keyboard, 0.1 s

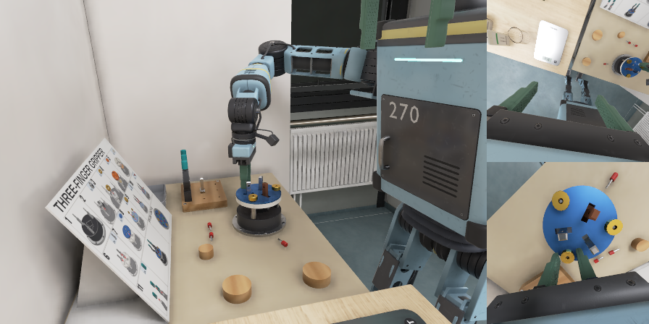R -6 359 850, 0 100 0, -19 0 -98, 31. L 205 -7 450, 0 100 0, -29 0 96, 110. Base. Camera 473, -1 33 94, 100 4 0

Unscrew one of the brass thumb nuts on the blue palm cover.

R> e12
